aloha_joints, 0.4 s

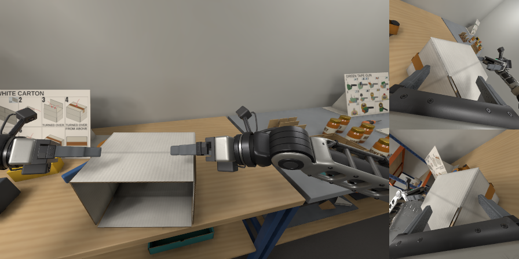R joints 66 49 -65 131 60 -40 59, 414 5 193, 43 82 -38, 62 -57 -54, 110. L joints 80 94 -82 118 148 -42 -31, 412 253 192, 43 -82 -38, -62 -58 54, 110. Torso joints 345. Base. Camera 130 -1 423, 86 -1 -50, -1 -100 0
[1.403, 1.637, -1.435, 2.051, 2.581, -0.739, -0.544, 1.00, 1.160, 0.850, -1.140, 2.282, 1.046, -0.701, 1.033, 1.00, 0.345, 0.000, 0.000, 0.000]

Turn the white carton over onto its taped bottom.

[1.496, 1.687, -1.603, 2.106, 2.695, -0.636, -0.827, 1.00, 1.067, 0.859, -1.138, 2.343, 0.801, -0.661, 1.048, 1.00, 0.345, 0.000, 0.000, 0.000]
